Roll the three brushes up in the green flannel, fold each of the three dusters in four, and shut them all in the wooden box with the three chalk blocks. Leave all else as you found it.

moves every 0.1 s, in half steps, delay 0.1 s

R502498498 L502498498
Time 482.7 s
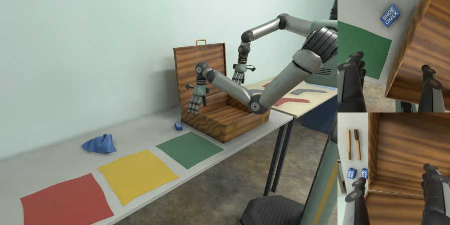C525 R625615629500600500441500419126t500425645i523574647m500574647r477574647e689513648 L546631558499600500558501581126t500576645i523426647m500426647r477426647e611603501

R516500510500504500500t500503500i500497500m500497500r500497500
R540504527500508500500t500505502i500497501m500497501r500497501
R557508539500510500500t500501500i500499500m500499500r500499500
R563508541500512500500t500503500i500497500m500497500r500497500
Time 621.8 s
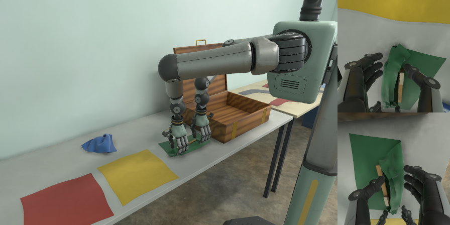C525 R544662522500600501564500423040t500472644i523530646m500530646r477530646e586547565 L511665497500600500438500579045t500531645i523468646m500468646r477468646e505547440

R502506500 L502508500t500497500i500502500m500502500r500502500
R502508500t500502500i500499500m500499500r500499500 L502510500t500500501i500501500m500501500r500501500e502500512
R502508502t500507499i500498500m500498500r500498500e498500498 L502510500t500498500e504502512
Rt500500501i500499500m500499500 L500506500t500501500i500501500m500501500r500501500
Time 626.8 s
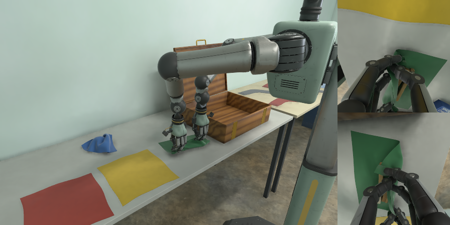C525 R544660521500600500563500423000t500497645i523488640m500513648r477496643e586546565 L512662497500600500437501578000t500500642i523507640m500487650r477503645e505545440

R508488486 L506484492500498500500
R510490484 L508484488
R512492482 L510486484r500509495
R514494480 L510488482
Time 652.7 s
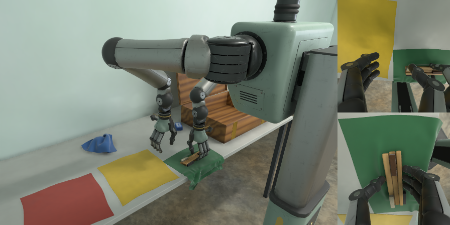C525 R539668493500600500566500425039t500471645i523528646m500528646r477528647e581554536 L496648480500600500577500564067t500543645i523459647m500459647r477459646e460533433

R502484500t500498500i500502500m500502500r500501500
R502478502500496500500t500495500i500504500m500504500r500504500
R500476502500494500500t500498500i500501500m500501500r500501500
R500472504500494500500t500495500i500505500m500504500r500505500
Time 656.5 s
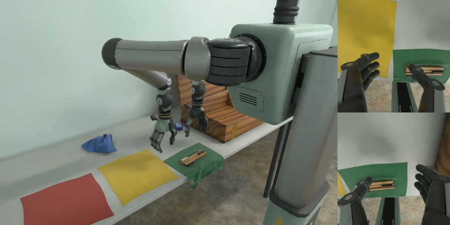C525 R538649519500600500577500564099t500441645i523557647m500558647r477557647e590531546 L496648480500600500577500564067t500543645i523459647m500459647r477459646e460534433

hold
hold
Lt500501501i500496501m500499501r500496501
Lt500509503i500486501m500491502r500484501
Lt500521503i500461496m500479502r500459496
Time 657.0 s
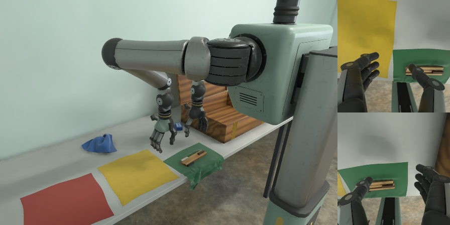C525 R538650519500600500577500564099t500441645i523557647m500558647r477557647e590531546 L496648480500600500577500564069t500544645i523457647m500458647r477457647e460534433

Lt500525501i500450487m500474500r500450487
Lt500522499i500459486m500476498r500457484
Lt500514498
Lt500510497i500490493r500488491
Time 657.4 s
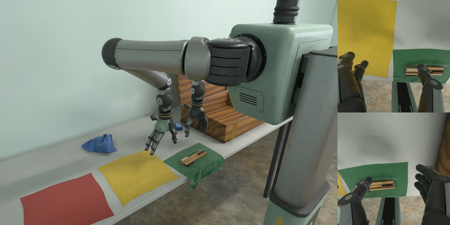C525 R538650519500600500577500564099t500441645i523557647m500558647r477557647e590531546 L496648480500600500577500564125t500570647i523406636m500428647r477402633e460534433

Li500492494
Lr500496497
Rt500499500i500503500m500501500r500503500
Rt500495501i500510499m500505501r500514498 Lt500501500i500499499
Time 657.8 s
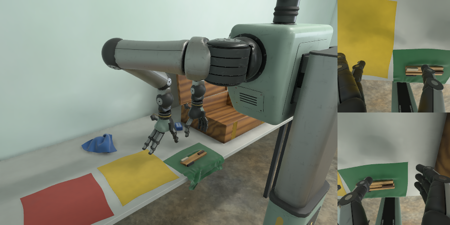C525 R538650519500600500577500564099t500441645i523557647m500558647r477557647e590531546 L496648480500600500577500564126t500575645i523398630m500426647r477400631e460534433

Rt500491501i500526494m500511500r500528493
Rt500487501i500536487m500514500r500536487
Rt500488499i500533485m500511499r500528487 Li500498498
Ri500522487r500517490
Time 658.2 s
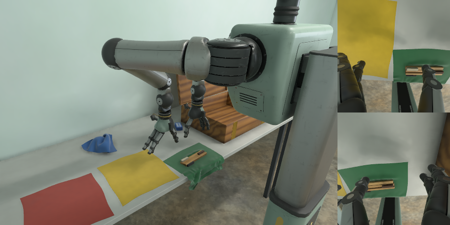C525 R538650519500600500577500564126t500429646i523592637m500572647r477592637e590531546 L496648480500600500577500564126t500576645i523399631m500426647r477397629e460534433

Rr500509493
Rr500506495
hold
R504500500t500503500m500497500 L502500500t500496500i500498498m500503500
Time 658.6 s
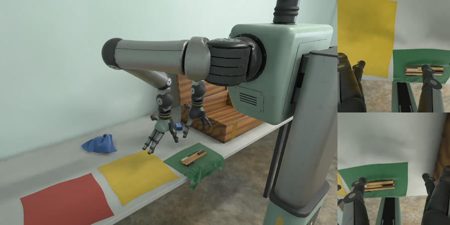C525 R538650519500600500577500564126t500425645i523603629m500574646r477602630e590531546 L496648480500600500577500564126t500576645i523399631m500426647r477397629e460534433

R504504500t500504502i500499500m500494502r500500501 L504504500500498500500t500496501i500499499m500505501r500501501
R504506502500500498500t500502500i500500499m500499500r500501500 L506508502t500490503i500501501m500516504r500505504
R504508502t500504500i500501499m500497500 L504508504500498502500t500499499i500498498m500500499r500501500
R504508502m500497499 L504508504t500498499m500501499r500499499
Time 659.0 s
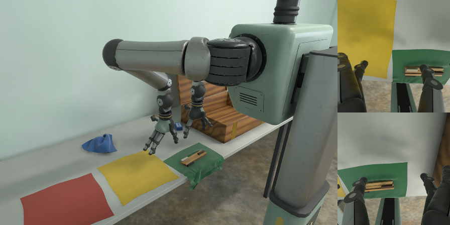C525 R538651519500600500577500564125t500428645i523601630m500570647r477603629e589531546 L497649481500600500576500564117t500570647i523400632m500435649r477399631e460535433

R504508502t500504500 L506508502500498500500t500499498m500498497r500497498
R504506500t500506500m500495500 L506508502500498500500t500495499m500504499
R504506500502500500500t500508500i500499501m500495500e500514500 L504508502500498500500t500492499m500503499
R504506502t500510500m500493500e506520502 L504508502500498500500t500490500m500505500
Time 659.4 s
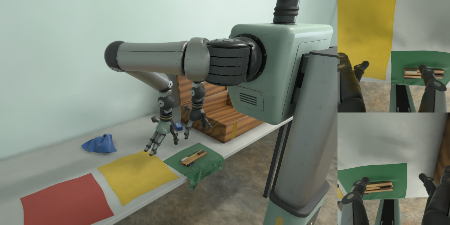C525 R539653520501600500577500564114t500434645i523603628m500565647r477601630e589533546 L497651482499600500576501565113t500567645i523400631m500436647r477397628e461536435

R506508502t500508500m500496500e506516502 L504508502500498500500t500491500m500504500
R504506500t500507500m500494500e496506498 L504508502500498502500t500492500m500507500
R506508500t500506499 L506510500t500494500m500509500
R504506500t500505499m500493500 L504506502500498500500t500494500m500511500
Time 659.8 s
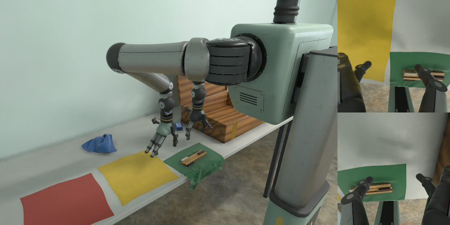C525 R540655520501600501577499564098t500443646i523603629m500558647r477601630e590535546 L498654483499600499575501567097t500557645i523400631m500442647r477397629e462538436

R504506500t500506499m500491500 L504506504500496500500t500494500m500505500
R504508502500500498500t500506500m500489500 L504508504t500494500m500505500
R504508502t500506500m500490500 L504508502t500493500m500505500
R504508500t500507500m500490500 L504508502500498500500t500493500m500508500
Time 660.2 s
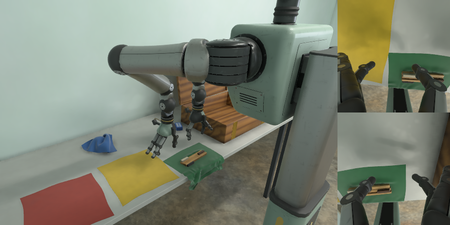C525 R540657521502600500577498564079t500450645i523602629m500547647r477601630e590536546 L499656484499600499573501568082t500550645i523400631m500451647r477397629e463540438

R504506500t500507500m500495500e502514500 L506508502t500492500m500505500
R504506502502500500500t500507500m500495500e508520502 L506508502500498502500t500493500m500506500
R504506502t500507500m500495500e504516500 L504508502500498502500t500493500m500505500
R504506500t500507500m500495500e498508498 L504508502500498500500t500494500m500508500
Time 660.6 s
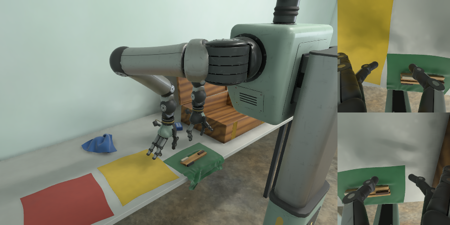C525 R541658521502600501577498564067t500456645i523602629m500541647r477601630e591539546 L499658484498600499572502569069t500544645i523400631m500457647r477397629e464541439

R504506502t500509500m500495500e496504498 L504508502500498500500t500493500m500505500
R504508502t500510500m500493500 L504508502t500491500m500507500
R504506500t500505500m500495500 L504508504500498500500t500495500
R504506500t500505500m500493500 L504508504500496500500t500494500m500508500
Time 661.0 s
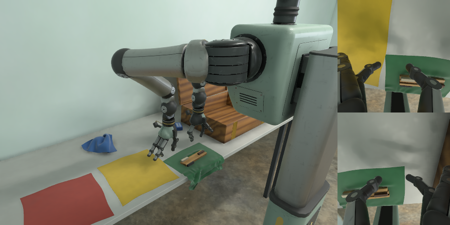C525 R542660522502600501577498564052t500465645i523602629m500534647r477601630e591540546 L500660485499600499571502570054t500536645i523400631m500464647r477397629e465543440

R504510502t500505500 L506508502t500495500m500509500
R504512500t500505500m500495500 L504510502500498502500t500494500m500507500
R504514498t500505500m500495500 L502514500t500494500m500505500
R502516498t500506500m500495500 L502516500t500494500m500505500
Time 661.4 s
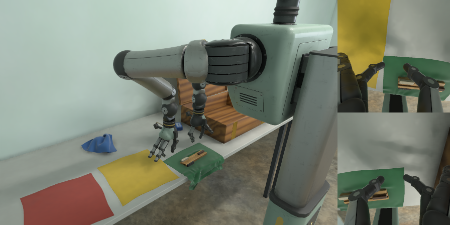C525 R542663522502600501577498564041t500470645i523602629m500529647r477601630e591541546 L500662486498600498570503571040t500531645i523400631m500473647r477397629e466545441

R500518500t500503499m500497499e494522494 L502518500t500494498i500498498m500508498r500501501
R500518500t500506499i500497502m500492498r500499500e502530496 L502518498t500489497i500501501m500517495r500504503
R502520498t500501500i500500499m500499500r500501499e504532496 L502520498t500497499i500498498m500502499r500501500
R502516500t500503499i500499500m500496499r500501499e500522496 L502514498t500501501i500496497m500496502r500499499
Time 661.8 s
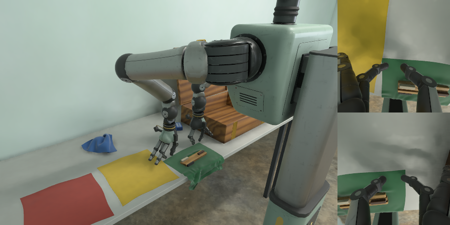C525 R542667522502600501577498564029t500475645i523600631m500522646r477599632e592547545 L500667486498600498570503571019t500522644i523401632m500485644r477400632e468548442

Rt500500501i500502498m500501501e498512496 L502506498m500492503
R500498498502500500500i500501500r500504496
Ri500500501 Li500499499
R502498498i500501500
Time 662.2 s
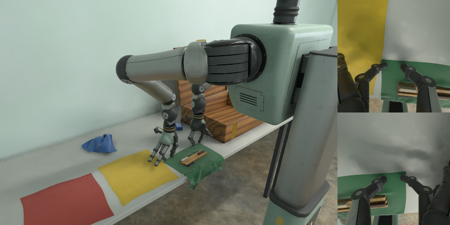C525 R542668522502600502577497564030t500475645i523603629m500523647r477600632e591548545 L501668486498600498570503571030t500525645i523397629m500477647r477397629e468549442

hold
Rt500500499
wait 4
R500500498 L502500498
R502502498 L502504498
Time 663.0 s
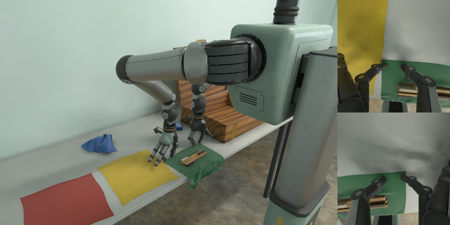C525 R542669522502600502577497564030t500475645i523602629m500523647r477599632e591548545 L501668486498600499570503571030t500525645i523397629m500477647r477397629e468549442

R502504498 L500506498
R502506500 L500504500
R500506500 L500504498
R500506498 L500506498
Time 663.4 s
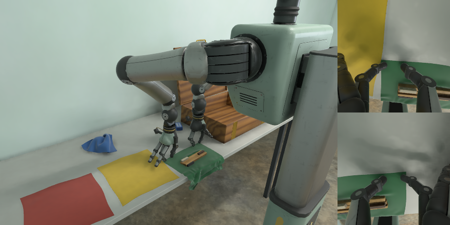C525 R542670522502600502577497564030t500475645i523602629m500523647r477599632e591549545 L501669486498600499570502571030t500524645i523397629m500477647r477397629e468549442

Rt500500501 L500504498t500501500
Rt500499501
hold
L500504498
Lt500502501
Rt500498502m500501500
hold
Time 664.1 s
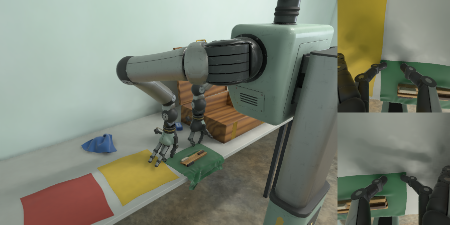C525 R542670522502600502577498564029t500477645i523602629m500523647r477599632e591549545 L501669486498600499570502571029t500524644i523397629m500477647r477397629e468550442

Rt500497502
Lm500499500
Lt500503502
Rt500503500m500496500r500503497 L500506498t500498501m500504500
R500506498t500505500m500495500 L502506500t500496501m500505500
R498504496m500495500 L504504502t500496500m500505500
R498504496t500505500m500495500 L504504502t500496500m500505500
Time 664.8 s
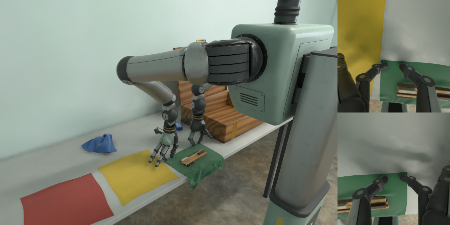C525 R541670522501600502577498564023t500480645i523602629m500520647r477599633e591549544 L501669487498600499570502571022t500521645i523397629m500481647r477397629e468550443

R498504494t500505500m500495500 L504506502t500496500m500505500
R498504494m500495500 L504504502t500496501m500505500
R496506494t500504500m500495500 L504504502t500497501m500505500
R496504494500500498500t500504501m500495500 L504504502t500497501m500505500
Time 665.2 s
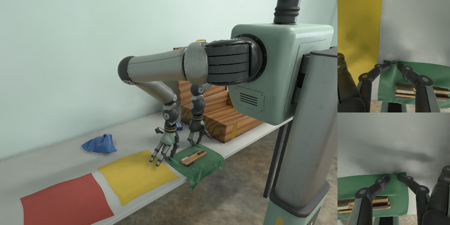C525 R540670521502600502577498564012t500485644i523602629m500514646r477599633e590549544 L502669488498600499570502571012t500515644i523397629m500486647r477397629e469550444

R498504494t500503501m500495500 L504506502t500496501m500505500
R498504494t500503501m500495500 L504506502t500496501m500505500
R498506496t500504501m500495500 L504504502t500497501m500505500
Rm500495500 Lt500496501m500505500
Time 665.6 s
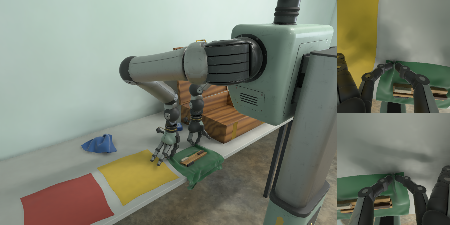C525 R539670520502600502577497564003t500489644i523602629m500509646r477599633e589549543 L503669489498600499570502571002t500511644i523397629m500491647r477397629e470550444

R502504498t500503501m500496500 L500506498t500496501m500505500
Rt500504500m500495500 Lt500498500m500506499
Rt500501500m500498500 Lt500496498m500508496
Rt500510496i500499501m500484493r500502498 L498506496t500486493i500505504m500523488r500504503
Rt500519490i500496504m500471483r500499500 Lt500477487i500506505m500534478r500506505
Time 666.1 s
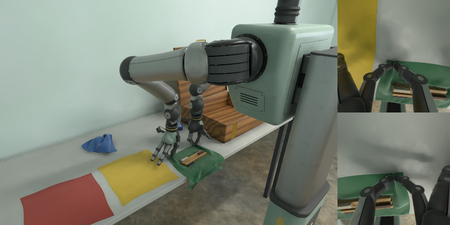C525 R539669520502600502577497564000t500491645i523602629m500508648r477599633e588549543 L503669489498600499570502571000t500509645i523397629m500492647r477397629e470550445

Rt500525485i500493506m500462474r500496503 Lt500474485i500506505m500538474r500506505
Ri500492506r500495504 Li500506505r500506505
Ri500493505r500496503 Li500506505m500537475r500506505
Ri500494505m500463475 Li500507505r500507505
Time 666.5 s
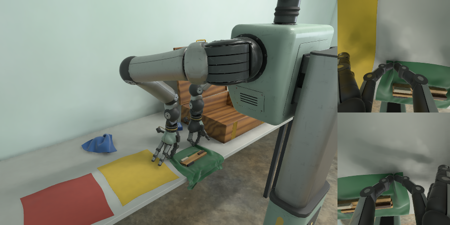C525 R539670520502600502577497564000t500491645i523595636m500508647r477592638e588549543 L503669489498600499570502571000t500509645i523404635m500493647r477405635e470550445

Ri500493504r500498501 Li500507504r500507504
Ri500493504 Li500506504r500506504
Ri500494504r500498501 Li500507504r500506504
Ri500493504r500496502 Li500507504r500507504
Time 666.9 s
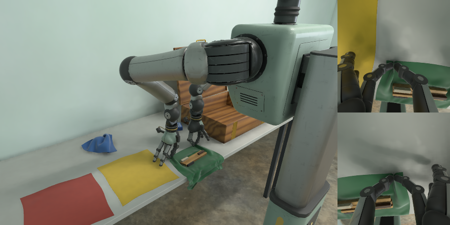C525 R539670520502600502577497564000t500491645i523587641m500508647r477589640e588549543 L503669489498600499570502571000t500509645i523412640m500493647r477412640e470550445

R502502502500500500500r500495503 L498502500i500505502r500504502
R500500504498500502500i500497502r500495503 L496500502500502498500i500504502
R496498508i500498501r500495502 L494498508i500503501r500502501
R492496510498500502500 L492496512502502498500i500504502
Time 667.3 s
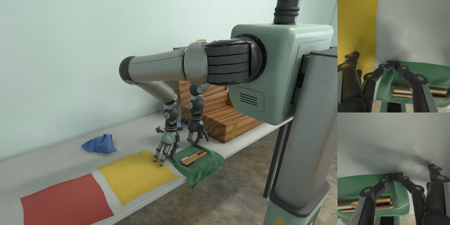C525 R539669520501600501577499564000t500491645i523582644m500508647r477584643e589549543 L503669489499600499571501571000t500509645i523419644m500493647r477417643e470550444

R490494514i500500499r500498501 L490496514r500503501
R488494516i500499500r500496502 L486496516
R486496518i500498500 L486498518
R484498522i500497501r500497501 L484498522r500502501
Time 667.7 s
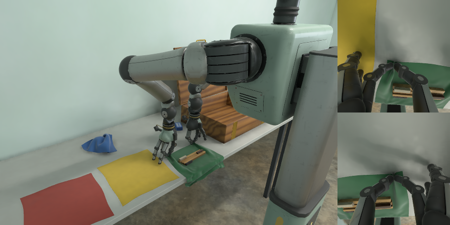C525 R536669525501600500577499564000t500491645i523580644m500508647r477579645e589548544 L500668494500600500571500570000t500509645i523422645m500493647r477420644e470549445

R484500524 L484500524
R482500522 L482500524
R484500522 L482500522500502500500
R484498522 L484498522
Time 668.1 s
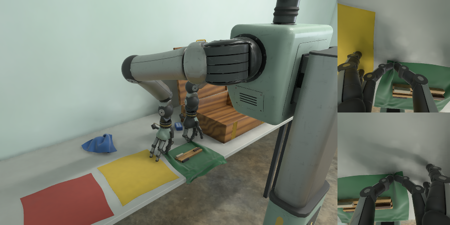C525 R532669529501600500577500564000t500491645i523578645m500508647r477578645e588548543 L496668499500600499571500570000t500509645i523422645m500493647r477422645e472549447

R484498524 L484498524
R484498524 L484498524
R484498522 L484500524
R482498522 L482500524
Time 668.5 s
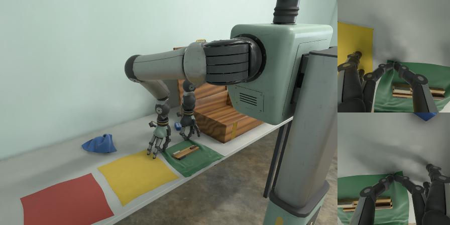C525 R528669535501600500577500564000t500491645i523578645m500508647r477578645e585549541 L492668505500600499572500570000t500509645i523422645m500493647r477422645e475550450

R484500522 L482498522
R484500522 L484498522
R484498522 L484498522
R484498524 L484500522
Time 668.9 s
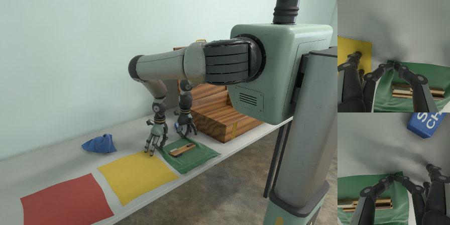C525 R525669541501600500577500564000t500491645i523578645m500508647r477578645e582549539 L488668510500600499572500570000t500509645i523422645m500493647r477422645e478550453

R484498524 L484500524
R484498522 L484498524
R488498516502500502500 L488498516500502500500
hold
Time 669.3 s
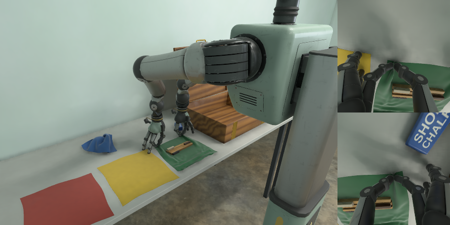C525 R521669545501600500577500564000t500491645i523578645m500508647r477578645e580550538 L485668515500600499572500569000t500509645i523422645m500493647r477422645e481551456

L500498500
hold
L502498498
hold
hold
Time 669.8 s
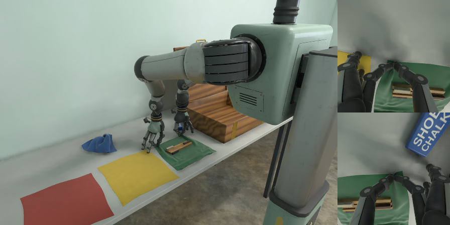C525 R521669546500600500577500564000t500491645i523578645m500508647r477578645e580550538 L484668516500600499572500569000t500509645i523422645m500493647r477422645e482551456

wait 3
R504492496502500502500e498494496 L504492494502500502500e502492500
R504484492504500504500 L506486492506502504500
R506482490504502504500 L508482490508502506500
R508484490504502504500 L510484488506502506500
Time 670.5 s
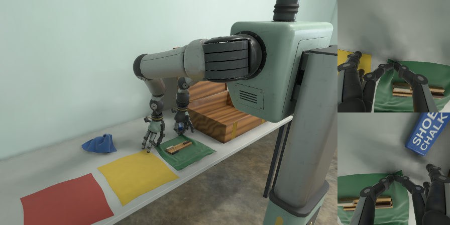C525 R521667545498600502577500564000t500491645i523578645m500508647r477578645e581547539 L485667515498600502573500568000t500509645i523422645m500493647r477422645e479548454

R508482490504500504500 L510482492504502504500
R508484490504500504500 L508484490504500502500
R508484490504500504500 L510484488504500502500
R508484488 L510484488504500502500
